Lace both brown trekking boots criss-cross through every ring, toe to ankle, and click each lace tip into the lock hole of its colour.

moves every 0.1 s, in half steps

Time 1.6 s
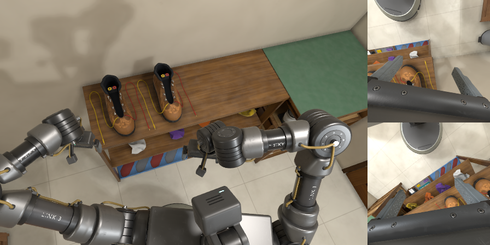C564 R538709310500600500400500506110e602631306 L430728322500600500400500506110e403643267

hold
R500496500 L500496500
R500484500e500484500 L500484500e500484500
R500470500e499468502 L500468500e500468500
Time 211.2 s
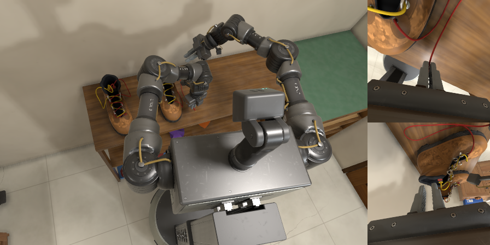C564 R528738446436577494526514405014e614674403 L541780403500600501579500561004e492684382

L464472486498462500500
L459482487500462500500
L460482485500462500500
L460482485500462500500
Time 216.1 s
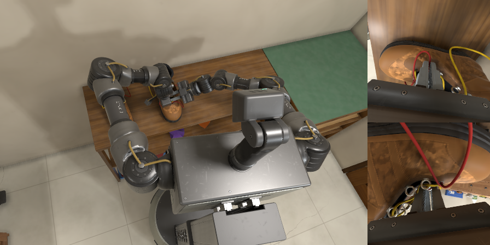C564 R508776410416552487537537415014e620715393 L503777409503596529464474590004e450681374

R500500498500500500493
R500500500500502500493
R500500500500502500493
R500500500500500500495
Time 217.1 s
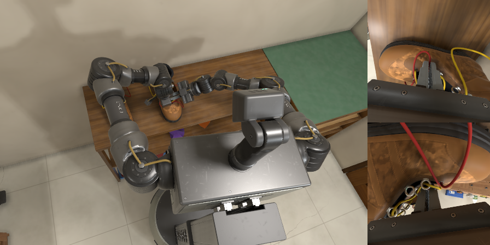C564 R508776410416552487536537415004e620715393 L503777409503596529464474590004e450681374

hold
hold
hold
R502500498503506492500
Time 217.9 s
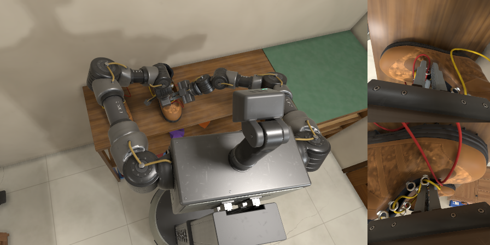C564 R511775410424565498535538414004e621711395 L503777408503596529464474590013e449681373

R523490506504504488500 L494498497
R525490506503502492500 L494498497
R526488504 L496496497
R518486501500502498500 L499486496
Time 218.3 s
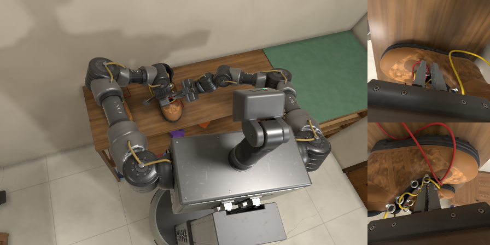C564 R516772411427569500535538414004e624707397 L501776408503596529464474590013e448680373

R510488500 L499480494500500498505
R504488499503498505500 L503478494509506491500
R501488496507496509500 L507478495517510484500
R499490496508496511500 L507480495521514481500
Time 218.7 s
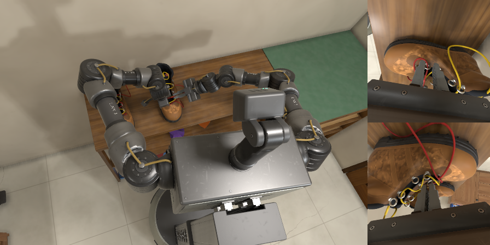C564 R517770411425566502534541416004e627706396 L502772406511593536466469589018e442679370

R497490495510498512500 L509480495523514481500
R499490496510498512500 L509480495523514481500
R499488496508496511500 L511480498522514479500
R501492496508496511500 L512486498524514477500
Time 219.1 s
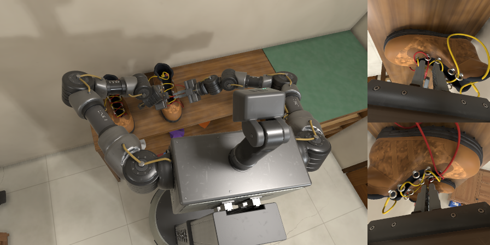C564 R516767410419559504532550420004e631709395 L505768406528583549470459586018e429684360

R498496498506498511500 L514490500526514478500
R498496498507498509500 L512494502526516478500
R498496498507498509500 L514494500526516478500
R501496496507498509500 L514494500526516478500
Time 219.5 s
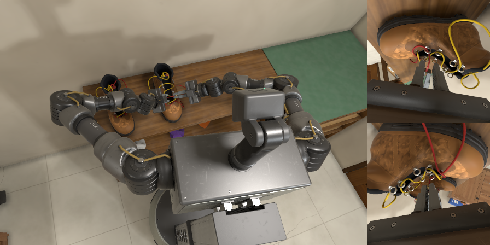C564 R516767410415553506530556423004e634712393 L507766406546567558472448581018e419695347

R500496498507498509500 L514492500526516478500
R500496498507496509500 L514492500526516478500e484540459
R500498498507496507500 L512494500524514479500e491534468
L506496499516508486500
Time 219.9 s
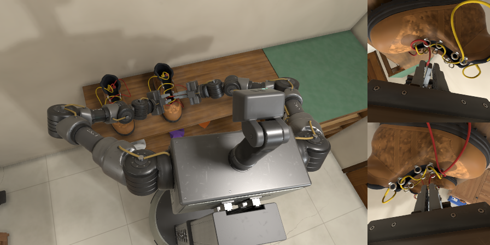C564 R516766409412548506528561426004e636714392 L510765406561549563473439574018e415703339

R500498500502500502500
hold
L502500500
hold
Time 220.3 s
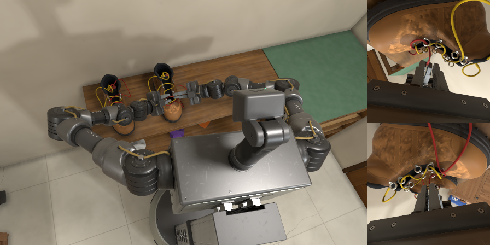C564 R516766409412547506528562426004e636715391 L510765406561547563472438573018e415704337

hold
L507508507
L514514516500500502500
L514514516
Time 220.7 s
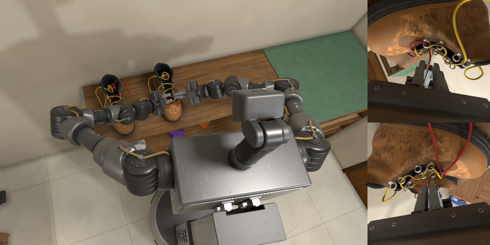C564 R516766409412547507528562426004e636714391 L511766407561547563472438573018e417705339

L510510512
L505506505
L502502502500498502500
hold
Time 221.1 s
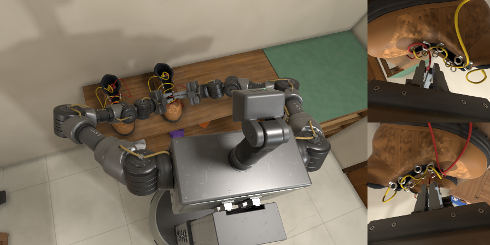C564 R516766409412547506528562426004e636714391 L513768409561548563472438573018e419707341

L502500500500500500500
hold
L500500500500500500482
hold
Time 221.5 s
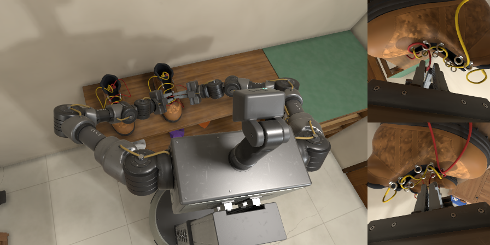C564 R516766409412547506528562426004e636714391 L513768409561548563472438573017e419707341

hold
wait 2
R500500500
R500500500500500500510
hold
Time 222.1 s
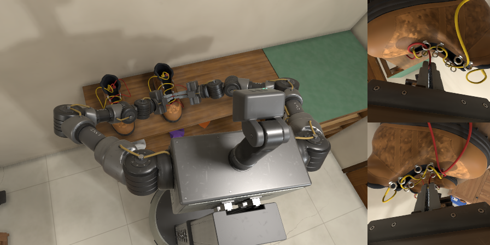C564 R516766409412547506528562427004e636714391 L513768409560548563472438573005e419707341

hold
hold
R508496499
R522490500
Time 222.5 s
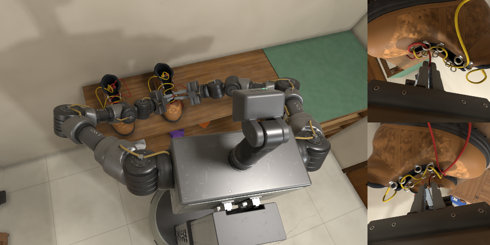C564 R517766409412547506528562427014e637714391 L513768409560548563472438573005e419707341

R528490504502502498500 L498500502499496504500
R521498507507508495500 L495502505498488514500
R511504508509512491500 L495502507495482519500
R509506507512512490500e501492504 L493502509495480521500
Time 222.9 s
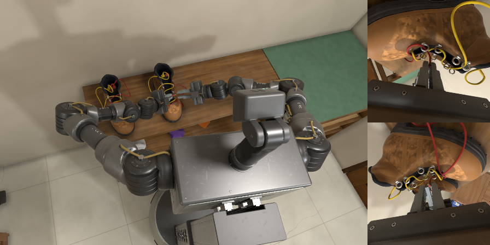C564 R521765411415551514526564428014e640713391 L512768410549555567472437572005e420706343

R509504509512512490500 L491502509497478522500
R509502509511512492500 L491502507497480522500
R509502509513512492500 L491502507497480522500e528484539
R511504510514512490500 L491502507497480522500e534482544
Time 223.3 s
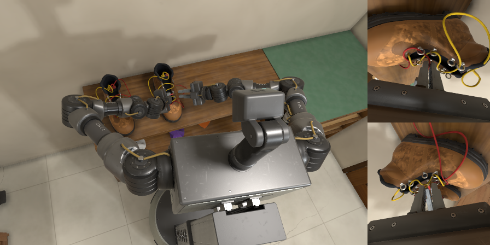C564 R523766413420554526525569432014e640712391 L510769412529563572471434570005e425704349

R507506509514514488500 L493504509497482520500e534488540
R500506512519520485500 L494506509496486514500
R496508514523524483500 L496510512497492508500
R494508511525524482500 L496512510497494506500
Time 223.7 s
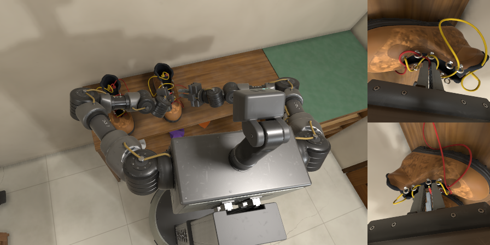C564 R523768416432557545523576439014e636714392 L509770414517567572471433569005e431702356

R499508508519520485500 L499510506497494506500
R499502504509510493500 L501504504
hold
R502500500
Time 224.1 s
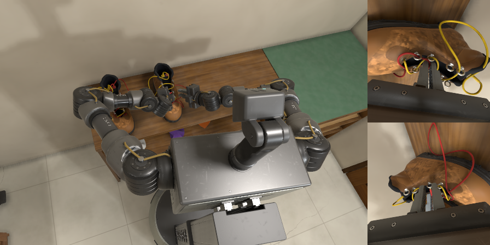C564 R523768416438557553523579443014e632716391 L509771415514568572471433569005e433703358

hold
L500502500503502496500
L504504503506506489500
R498502502 L505506505508510485500
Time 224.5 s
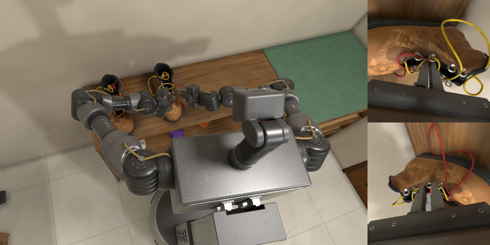C564 R523768416438557553523578443014e632716391 L509772415519565573470433568005e431704356

R495506505 L505502507514514490500
R493508509 L505502507517516495500
R492508511 L505502507517516495500
R492508511 L507502507517516495500
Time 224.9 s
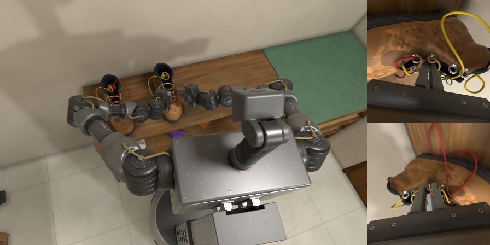C564 R521770418438557553523578442014e631717391 L510773417531556577474427563005e428707351

R493510509 L509502507515516494500
R493510509 L511500508515516494500
R492510509 L513502508515514494500
R492508509 L513502506511512494500
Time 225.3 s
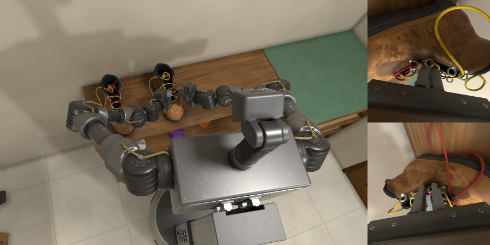C564 R520772420438557553523578443014e629718391 L512773418541546579477421558005e427711348

R493508507
R493506505
R491506503500500500497
R491504503500500500508
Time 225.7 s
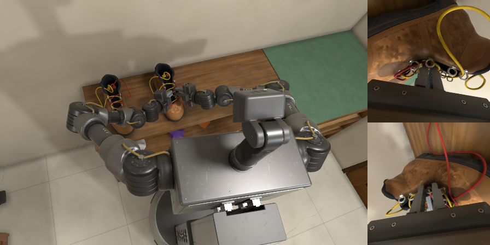C564 R519773421438557554523579443016e627718391 L512773418543545579477421557005e427712347

L506500503
R494504501500500500490
hold
R492502501 L506498501
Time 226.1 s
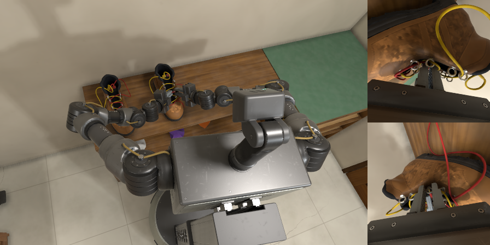C564 R519773421438557554523579443014e627718391 L512773419543545579478421557005e427712348

hold
R493508503
R493510503498500500495
R495510503 L506502501500500500510
